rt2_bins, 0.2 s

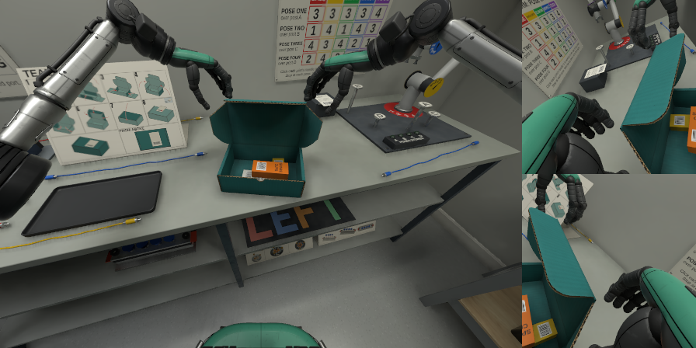R 616 -151 221, 0 29 -96, 75 64 20, 55, tips 15 12 124, 21 81 125, 4 82 125, -13 82 121, -28 85 109. L 644 120 219, -5 -28 -96, -58 79 -20, 55, tips 15 -12 124, 21 -82 125, 4 -82 125, -12 -82 121, -27 -85 110. Base. Head 0 36. Camera 162 0 415, 70 0 -71, 0 -100 0

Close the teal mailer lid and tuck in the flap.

0 132 131 127 118 124 155 109 128 128 128 128 128 128 128 128 128 128 128 128 128 128 128 132 125 128 137 122 103 110 128 128 128 128 128 128 128 128 128 128 128 128 128 128 128 128 128 128 128 128
